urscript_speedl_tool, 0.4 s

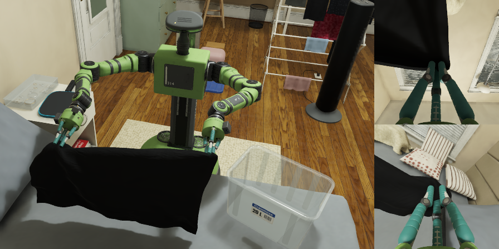R -431 839 999, -18 26 -95, -53 -84 -13, 14. L 122 758 887, -18 12 -98, 86 50 -10, 10. Camera 1222, 4 58 81, 100 -6 0

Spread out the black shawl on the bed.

speedl(in_tool([-0.095, -0.162, 0.019, 0.42, -0.24, -0.01]), a=5) # right
rq_move(243) # right
speedl(in_tool([0.200, 0.116, -0.019, -0.29, 0.48, 0.00]), a=5) # left
rq_move(240) # left
